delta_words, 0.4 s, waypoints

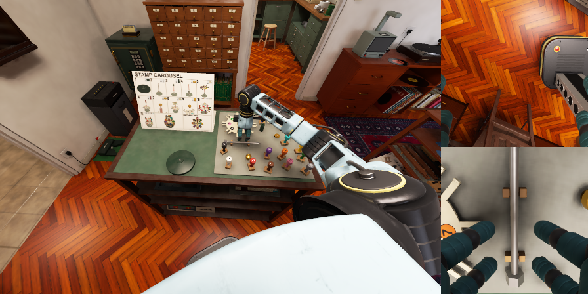R 110 543 490, 1 100 0, -6 0 -100, 32, tips 19 -24 131, 19 24 131, -19 24 131, -19 -24 131. L -509 225 -55, 0 100 -1, 90 0 43, 112, tips 19 66 131, 19 -66 131, -19 -66 131, -19 66 131. Base. Head -26 52. Camera 624, 0 79 61, 100 0 0

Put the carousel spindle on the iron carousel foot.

R right 1 down 36 tipleft 1 close 11t500507499i500493499m500491498r500509498 L right 0 B500500500
